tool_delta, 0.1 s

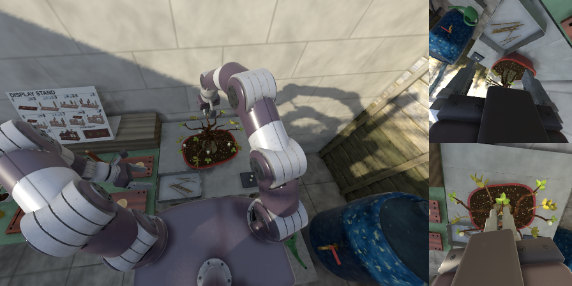R -36 566 566, -10 96 25, 92 -1 39, 12. L -305 663 256, 62 77 18, -52 23 82, 94. Base. Camera 889, 0 83 55, 100 0 0

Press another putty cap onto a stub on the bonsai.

R499500505500500500488 L500500500500500500501 B500500500
